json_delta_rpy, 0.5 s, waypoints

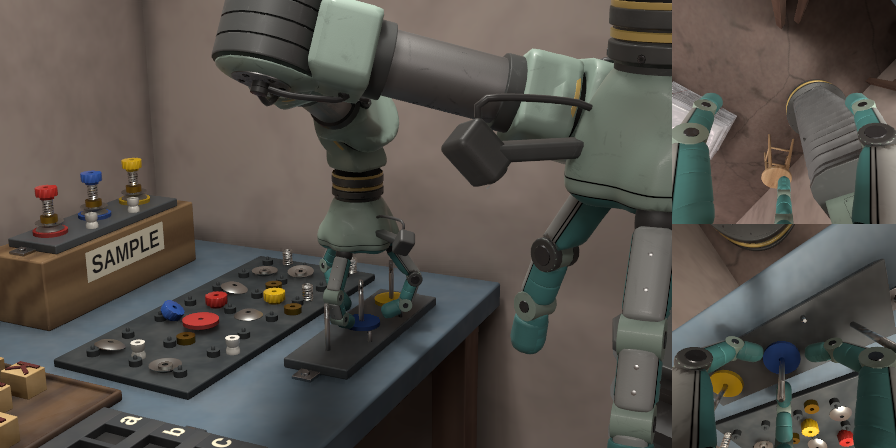R 141 -555 22, 0 0 -100, 84 -54 0, 50, tips 0 -33 134, 29 16 133, -28 16 134. L 444 86 258, 0 0 -100, 0 -100 0, 142, tips 0 82 147, 71 -41 147, -71 -41 147. Base. Camera 826 362 468, -56 -78 -28, -81 59 -2

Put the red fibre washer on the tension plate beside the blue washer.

{"right": {"position": {"x": 35.5, "y": -27.2, "z": 70.2}, "rotation": {"roll": 0.1, "pitch": 0.0, "yaw": 18.7}, "thumb": {"thumb_x": 0.0, "thumb_y": -0.6, "thumb_z": 0.0}, "index": {"index_x": 0.3, "index_y": 0.1, "index_z": 0.1}, "middle": {"middle_x": 0.1, "middle_y": -0.3, "middle_z": -0.1}}, "left": {"position": {"x": -0.2, "y": 0.4, "z": 0.0}, "rotation": {"roll": -0.1, "pitch": 0.0, "yaw": 0.0}}, "base": {"forward": 0.1, "left": 0.1, "turn_left": 0.0}}
